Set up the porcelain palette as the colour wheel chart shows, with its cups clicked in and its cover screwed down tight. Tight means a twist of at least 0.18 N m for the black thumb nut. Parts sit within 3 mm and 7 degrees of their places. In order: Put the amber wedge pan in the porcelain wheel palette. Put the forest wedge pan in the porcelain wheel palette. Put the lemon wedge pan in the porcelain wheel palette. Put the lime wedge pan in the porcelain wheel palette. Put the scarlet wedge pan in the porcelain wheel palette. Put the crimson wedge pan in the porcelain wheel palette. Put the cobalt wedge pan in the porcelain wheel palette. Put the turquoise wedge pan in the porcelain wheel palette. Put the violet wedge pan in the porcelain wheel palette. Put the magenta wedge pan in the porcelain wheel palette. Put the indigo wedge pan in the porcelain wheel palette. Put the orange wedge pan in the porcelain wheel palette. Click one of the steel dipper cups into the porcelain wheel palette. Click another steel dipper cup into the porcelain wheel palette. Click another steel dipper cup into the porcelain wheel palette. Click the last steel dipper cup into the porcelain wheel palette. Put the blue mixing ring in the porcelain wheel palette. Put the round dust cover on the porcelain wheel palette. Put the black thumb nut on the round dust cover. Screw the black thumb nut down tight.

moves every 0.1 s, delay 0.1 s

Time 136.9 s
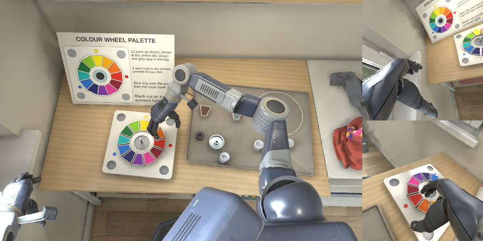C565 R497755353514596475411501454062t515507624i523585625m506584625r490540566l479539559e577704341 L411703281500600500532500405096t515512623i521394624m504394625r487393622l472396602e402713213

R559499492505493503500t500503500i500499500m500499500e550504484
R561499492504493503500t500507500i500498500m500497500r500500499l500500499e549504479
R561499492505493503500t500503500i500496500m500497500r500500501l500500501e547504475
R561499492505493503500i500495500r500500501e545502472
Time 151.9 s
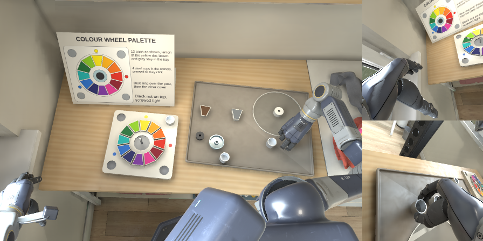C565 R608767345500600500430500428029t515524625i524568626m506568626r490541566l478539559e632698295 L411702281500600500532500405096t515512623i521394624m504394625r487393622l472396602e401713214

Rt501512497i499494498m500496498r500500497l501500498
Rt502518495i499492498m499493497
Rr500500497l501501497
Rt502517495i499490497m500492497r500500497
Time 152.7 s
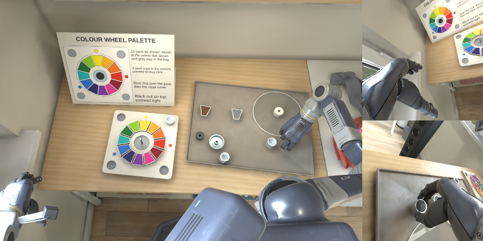C565 R608767345500600500430500428026t515526624i524567625m507567625r490540560l479540554e632698295 L411702281500600500532500405096t515512623i521394624m504394625r487393622l472396602e401713214

R499483499
R497477499r500501497l500501498e503488498
R493474498e504480500
R484482495e504480499
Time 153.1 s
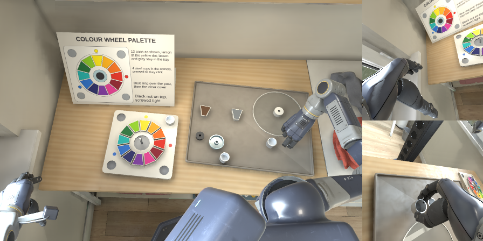C565 R606758345500600500430500428026t515526624i524567626m507567625r490541557l478541552e634692295 L411702281500600500532500405096t515512623i521394624m504394625r487393622l472396602e402713214

R473492493r499501499l500501499e502490499
R461498491e499502502
R452500490e498505504
R445500488e496505509
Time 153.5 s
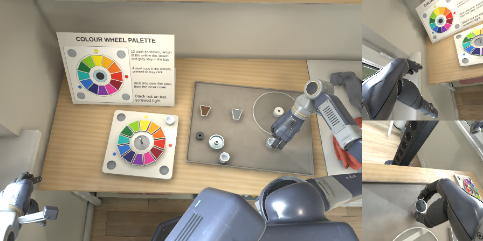C565 R590756342501600500430500428026t515526624i524567626m507567625r490542556l478542551e634691295 L411703281500600500532500405096t515512623i521394624m504394625r487393622l472396602e401713214

R441499486e494506513
R440499486e491513516
R441499486e488519518
R441499487e485516523
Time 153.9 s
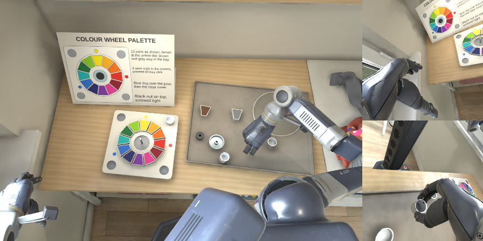C565 R568756337501600500430500428026t515526624i524567626m507567625r490542556l478542551e631693300 L411703281500600500532500405096t515512623i521394624m504394625r487393622l472396602e401713214

R440499487e482509529
R440500486e477508533
R441500486e473508534
R441499486e468508535
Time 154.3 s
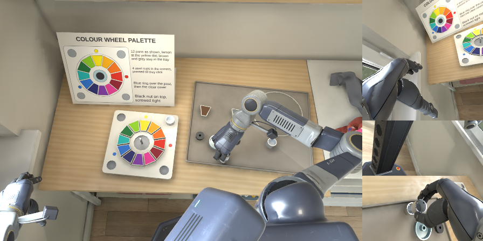C565 R542756331501600500431500428026t515526624i524567626m507567625r490542556l478542551e623698313 L411703281500600500532500405096t515512623i521394624m504394625r487393622l472396602e401713214

R441499487500500500500e463507536
R441500487e459506535
R441502487e455506532
R443506487e453508527
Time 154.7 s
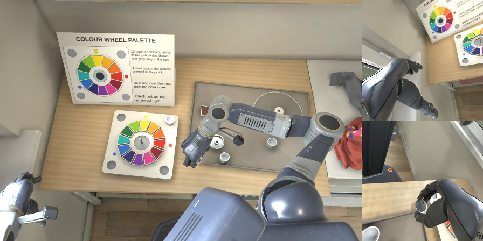C565 R516756326502600499431501428026t515526624i524567626m507567625r490542556l478542551e607701328 L411703281500600500532500405096t515512623i521394624m504394625r487393622l472396602e402713214

R447511489500500501500e453508522
R456513491e459507515
R466513493e467507509
R478510496
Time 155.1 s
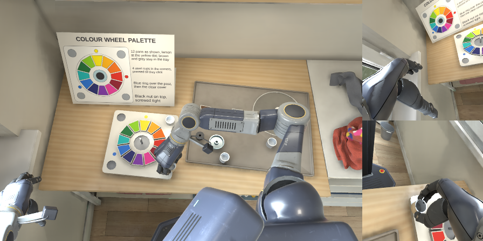C565 R492761320502600499431500428026t515526624i524567626m507567625r490542556l478542551e584705339 L411703281500600500532500405096t515512623i521394624m504394625r487393622l472396602e402713214

R488506498
hold
R500500499
hold
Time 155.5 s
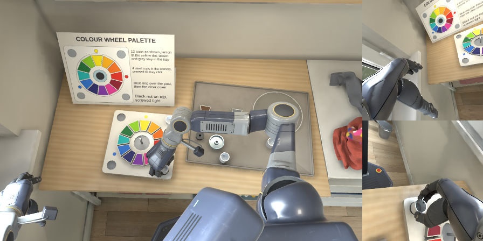C565 R489763320501600499431500428026t515526624i524567626m507567625r490542556l478542551e581706340 L411703281500600500532500405096t515512623i521394624m504394625r487393622l472396602e402713214

hold
hold
hold
R502499500
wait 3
R501501499
R500502499
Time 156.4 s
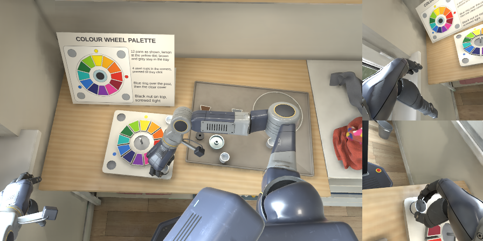C565 R489763320501600499431500428026t515526624i524567626m507567625r490542556l478542551e581706339 L411703281500600500532500405096t515512623i521394624m504394625r487393622l472396602e402713214

R500504499
R500506499
R501506499
R501506500
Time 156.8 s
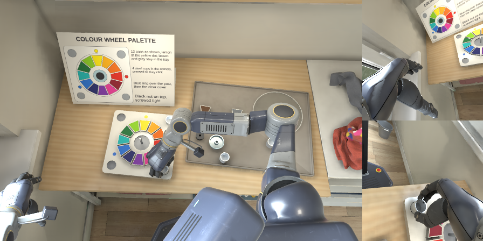C565 R489765320501600499431500428026t515526624i524567626m507567625r490542556l478542551e581707339 L411703281500600500532500405096t515512623i521394624m504394625r487393622l472396602e401713214

R501505500
R501505500
R501505499m499494498r500501499
hold
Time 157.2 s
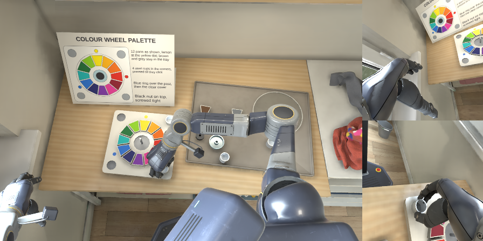C565 R489766320501600499430500428026t515525624i524567625m506566625r490542556l478542551e581708339 L411703281500600500532500405096t515512623i521394624m504394625r487393622l472396602e402713214

R501502500
R501500500
R501499500
hold
R500499499
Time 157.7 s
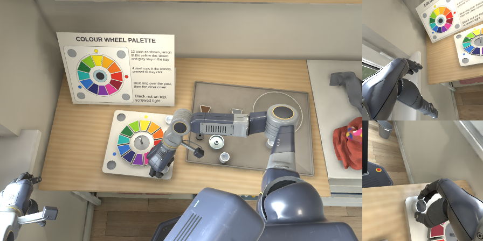C565 R489766320501600499431500428026t515526624i524567626m506567625r490543556l478542551e581708339 L411703281500600500532500405096t515512623i521394624m504394625r487393622l472396602e401713214

hold
hold
R501499500
R501498500
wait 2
R500500499t501509498i499495498m500497499
R500501499t500499500i500499500m500499500
Rt500499500i500502500m500502500
Rt500498500i500503500m500503500
Rt500497500i500504500m500504500
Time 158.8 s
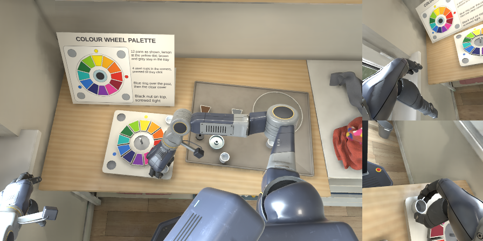C565 R489766320501600499431500428029t515523624i524568626m506567625r490543556l478542551e581708339 L411703281500600500532500405096t515512623i521394624m504394625r487393622l472396602e401713214

Rt500495500i500506500m500505500r500499502l500499501
Rm500504500r500498506l501498505
Rt500498500r500499504l500499503
Rr500499503l501499505
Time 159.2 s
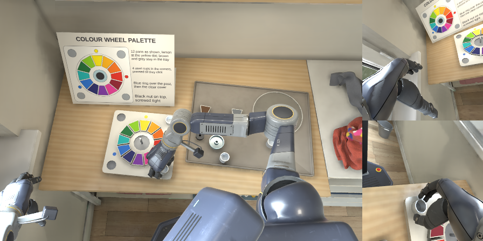C565 R489766320501600499431500428039t514519624i524574626m506573625r490541558l478541553e581708339 L411703281500600500532500405096t515512623i521394624m504394625r487393622l472396602e401713214

R501499500r500499505l501499504
R501494500i500499500m501501500l501499504e500495502
R501488499r500500504l500500502e502492503
R502483499l500500501e501490504
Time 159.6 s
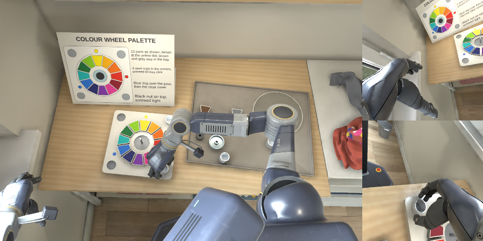C565 R489764320501600499431500428041t514519624i524575626m506574625r490540565l479539559e581706339 L411703281500600500533500405096t515512623i521394624m504394625r487393622l472396602e402713214

R503481500
R507487501
R514494502t501498500i500502500m500502500
R525498505
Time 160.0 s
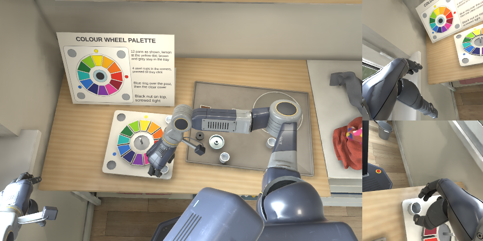C565 R491758320501600499431500428041t514519624i524574626m507575625r490540566l479539559e584704340 L411703281500600500532500405096t515512623i521394624m504394625r487393622l472396602e401713214

R536500507e533499488
R546500508e541497483
R553500510e546497477
R558500511500500500500e547497471
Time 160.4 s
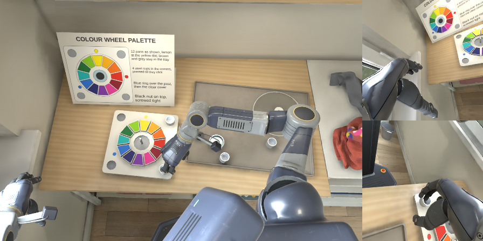C565 R504758323500600499431500428044t515517624i524576626m507576625r490540566l479539559e596703335 L411703281500600500532500405096t515512623i521394624m504394625r487393622l472396602e402713214

R559501511e545496468
R557504510500500500500e539496467
R553506510e532497468
R544507509e523497474
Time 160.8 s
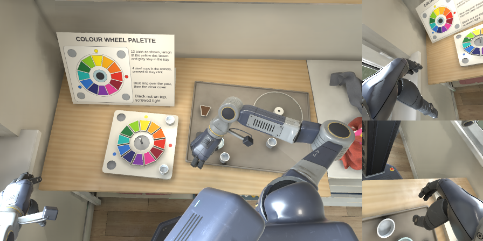C565 R529759328500600500430499428044t515517624i524576626m507576625r490540566l479539559e615702321 L411703281500600500532500405096t515512623i521394624m504394625r487393622l472396602e401713214

R535507507e516497481
R523505504
R513502502
R506501501501500500500
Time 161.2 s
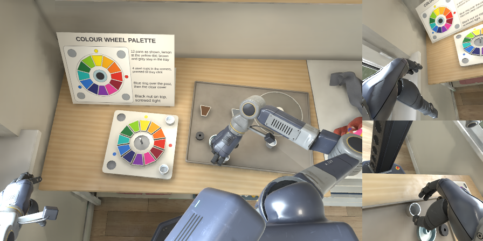C565 R545762331500600499430499428044t515517624i524576626m507576625r490540566l479539559e624701311 L411703281500600500532500405096t515512623i521394624m504394625r487393622l472396602e401713214

hold
hold
hold
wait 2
R500500499
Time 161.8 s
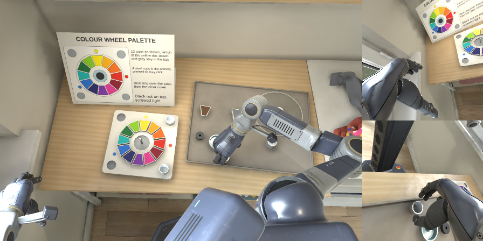C565 R546762331500600500430500428044t515517624i524576626m507576625r490540566l479539559e624701310 L411703281500600500532500405096t515512623i521394624m504394625r487393622l472396602e401713214

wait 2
R500502499
R500504500
R500507500
R500509500t500505500i500495500m500496500
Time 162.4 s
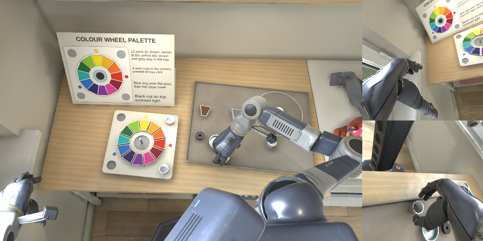C565 R546764332500600500430500428044t515517624i524576626m507576625r490540566l479539559e624702310 L411703281500600500532500405096t515512623i521394624m504394625r487393622l472396602e401713214

R500508499t500511500i500494500m500489500
R500506499t500505500i500494500
Rt500504500i500494500m500495500
Ri500498500
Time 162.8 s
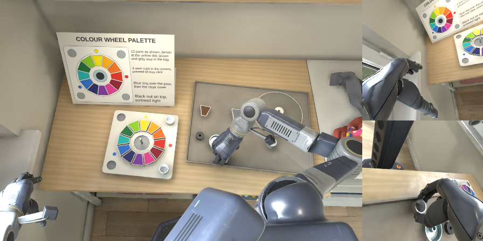C565 R546767331500600500430500428030t515523625i524568626m507568626r490540566l479539559e623704310 L411703281500600500532500405096t515512623i521394624m504394625r487393622l472396602e401713214

R501500500t500508498i499497499m499498499r500500499l500500499
Rt501513497i499495498m499495498r500500497l501500497
hold
Ri499494499m500494498r500500497
Rr500500497l500500498
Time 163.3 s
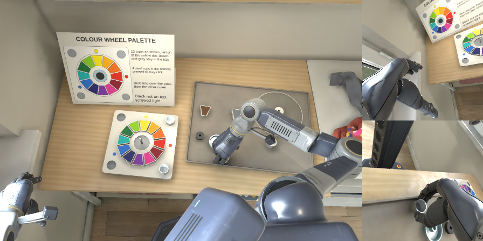C565 R546767332500600500430500428027t515526624i524568625m506568625r490540563l479539557e623704310 L411703281500600500532500405096t515512623i521394624m504394625r487393622l472396602e401713214

Rl500500498
Rr500500497l500500498
R500498499r500501497l501501498
R500491499
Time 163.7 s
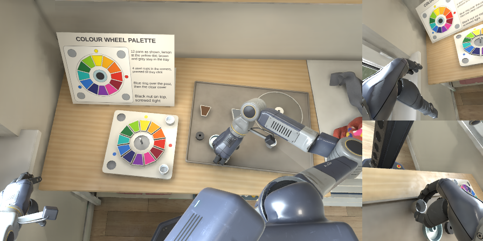C565 R546767332500600500430500428027t515526624i523568625m506567625r490540560l479539555e623704310 L411703281500600500532500405096t515512623i521394624m504394625r487393622l472396602e401713214

R500482499t500511497r500501498l500501498e502489503
R498474499
R493471499
R483480498t500511498r500501499l500501499
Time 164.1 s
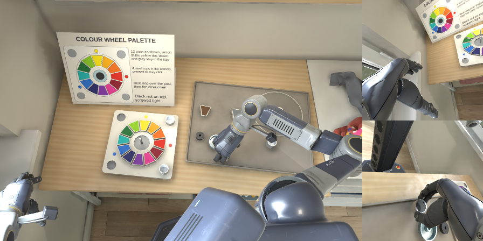C565 R545758332500600500430500428027t515526624i523568625m506567625r490541557l479541552e624699312 L411703281500600500532500405096t515512623i521394624m504394625r487393622l472396602e401713214

R472492497e484497522
R459498497
R449499496r499501499
R443500495500500500500t501512497i500494498m500494498l500500499e459505536
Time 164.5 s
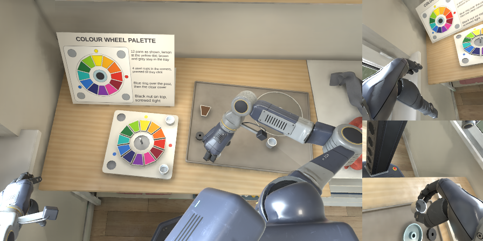C565 R533755331500600500430500428027t515526624i523568625m506567625r490542557l478542552e618699320 L411703281500600500533500405096t515512623i521394624m504394625r487393622l472396602e401713214

R440500495t501514496i499493498m500493498r499501499e453502536
R439499496t501516496i499492498m500492498e449502532
R438499495m500492497e447502527
R439500495e444499523
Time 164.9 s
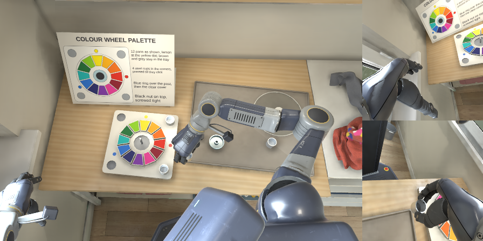C565 R507755329501600500431500428026t515526624i524567625m506567625r490543556l478542551e598700335 L411703281500600500532500405096t515512623i521394624m504394625r487393622l472396602e401713214

R439499496e442499518
R439499496e441499512
R438499496e440498507
R439500496e439496502
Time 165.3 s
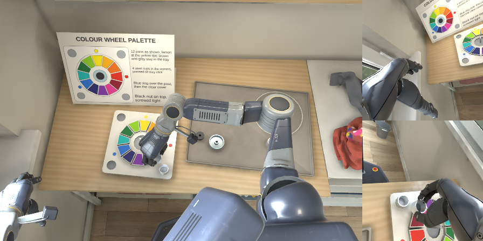C565 R477755327501600500431500428026t515526624i524567625m506567625r489543556l478542551e565699344 L411703281500600500532500405096t515512623i521394624m504394625r487393622l472396602e402713214

R440500496e440497496
R444499497e443497491
R450500497e448499487
R460507498e458500486
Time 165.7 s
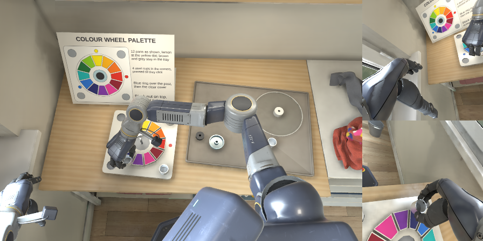C565 R451755325501600499431500428026t515526624i524567625m506567625r489543556l478542551e540698340 L411703281500600500533500405096t515512623i521394624m504394625r487393622l472396602e402713214

R471514499
R484516500
R494515500
R499510501t501514496i499494498m500494498
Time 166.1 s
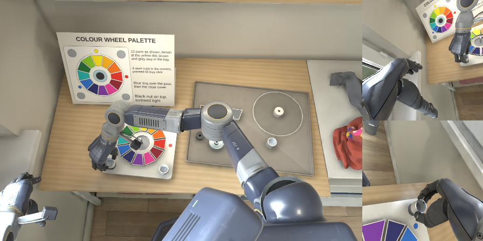C565 R440761324501600500431500428026t515526624i524567625m506567625r489543556l478542551e531700336 L411703281500600500533500405096t515512623i521394624m504394625r487393622l472396602e401713214

R500506500t501511498i499495499m500495499
R501503499
Rm500494498
hold
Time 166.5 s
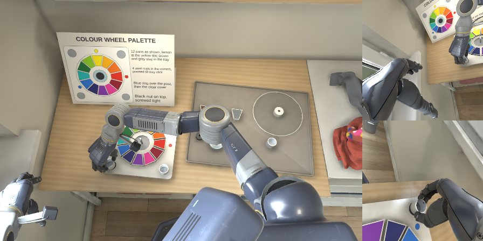C565 R439764325500600500430500428027t515526624i524568625m506568626r489543556l478542551e530701335 L411703281500600500532500405096t515512623i521394624m504394625r487393622l472396602e401713214

hold
hold
hold
R502498499
hold
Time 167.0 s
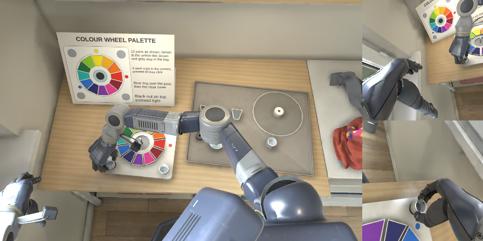C565 R439764325500600500430500428027t515526624i524568625m506567625r489543556l478542551e530701335 L411703281500600500532500405096t515512623i521394624m504394625r487393622l472396602e401713214

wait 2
R502499500
hold
R502501500
R502504500
R501505500
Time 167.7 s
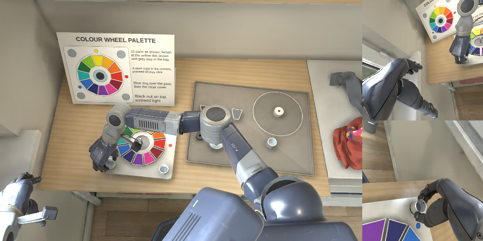C565 R440764325500600500430500428027t515526624i524568625m506567625r489543556l478542551e531702335 L411703281500600500532500405096t515512623i521394624m504394625r487393622l472396602e401713214

R501505499
R501505499
R501504499
Rt500513496i499494498
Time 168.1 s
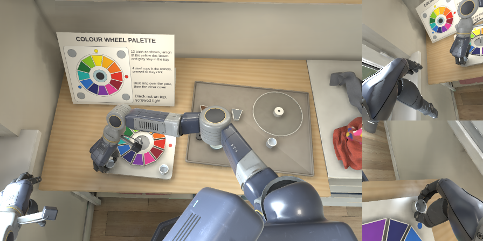C565 R440766325500600500430500428027t515526624i524568625m506567625r489543556l478542551e531703335 L411703281500600500532500405096t515512623i521394624m504394625r487393622l472396602e401713214

Rt500515496i499493498m500493498
R501501500t501517495i499492498
R502498500
R502497500
R501497500t500514497i499493499
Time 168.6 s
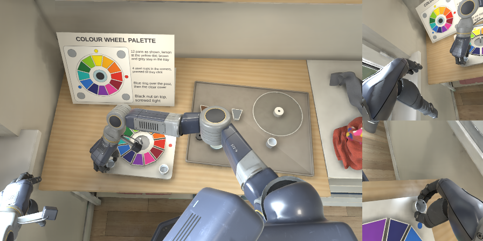C565 R440766325500600500430500428026t515526624i524568625m507567625r489543556l478542551e531703335 L411703281500600500532500405096t515512623i521394624m504394625r487393622l472396602e401713214

Rt500511498i499495499m500494498
Rt500513497i499493499m500493498
Rt500515496i499493498m500493497
Rt501516496i499492498m499492497
Rt500512497i499494498m499494498
R501499499t500504499i500498499m500498499
R501500499t500499500i500501500m501501500
Rt500498500i500502500m501503500
Rt500497500i500504500m500504500
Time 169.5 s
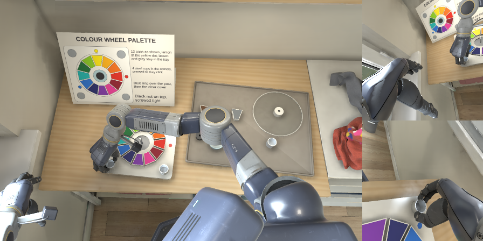C565 R440765325500600500430500428028t515525624i524568625m506568625r489543556l478542551e531703335 L411703281500600500532500405096t515512623i521394624m504394625r487393622l472396602e401713214

Rt500496500i500505500m500505500
Rt500495500i500505500m500504500r500497503l500499501
Rr500498506l501498506
Rt500498500r500499505l501498504
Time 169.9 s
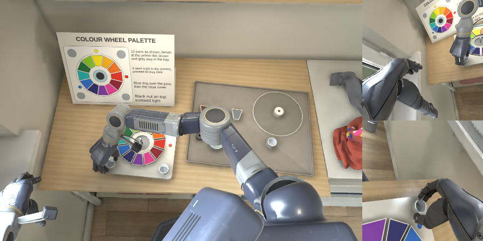C565 R440766325500600500430500428038t515521624i524574625m507573625r490542556l478541551e531703335 L411703281500600500532500405096t515512623i521394624m504394625r487393622l472396602e401713214

Rr500500503l501498504
Ri500499500r500500502l501499503
R501494500
R502487500r500500502
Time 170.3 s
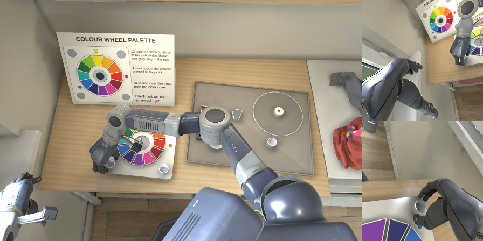C565 R440765325500600500430500428041t515519624i524575625m507574625r490540562l479538557e531702335 L411703281500600500532500405096t515512623i521394624m504394625r487393622l472396602e401713214

R502481500r500500502l500500502
R504481499t500498500i500502500m500502500r500500502e503489505
R512487501r500500502e511492508
R522495502l500501501e521500509
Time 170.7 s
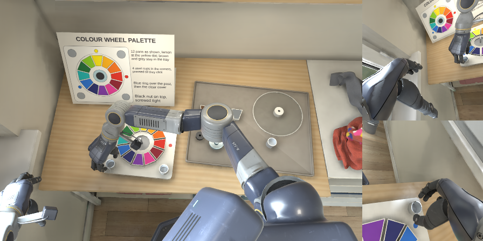C565 R441758325500600500430500428042t515518624i524575625m507575625r490540565l479538559e534699338 L411703281500600500532500405096t515512623i521394624m504394625r487393622l472396602e401713214

R535499505e533503512
R546499506e544503513
R557500507e554504511
R563499508e560505506
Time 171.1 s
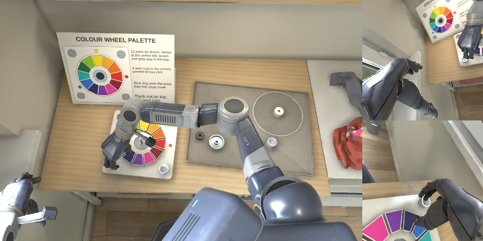C565 R457758327500600500430500428044t515517624i524576625m507576625r490540566l478539560e553700343 L411703281500600500532500405096t515512623i521394624m504394625r487393622l472396602e401713214

R565500508e561504501
R565500508e560503496
R566500509e560503490
R566500509e558502485
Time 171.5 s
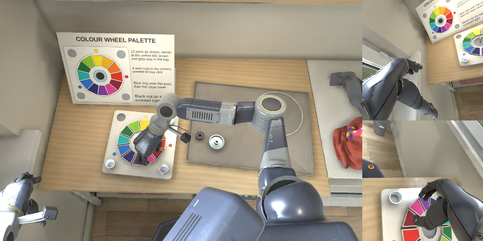C565 R482758331499600501430500428044t515517624i524576625m507576625r490540566l478539560e574701342 L411703281500600500532500405096t515512623i521394624m504394625r487393622l472396602e402713214

R566500508e555501480
R565500508e552499476
R565500509e549497473
R565500510e545496470
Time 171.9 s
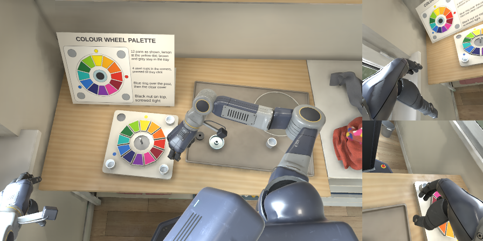C565 R513758335499600500430500428044t515517624i524576625m507576625r490540566l478539560e604702330 L411703281500600500532500405096t515512623i521394624m504394625r487393622l472396602e402713214

R566500509e541495468
R566500509e536494467
R566500509e531494467
R565500510e526492469
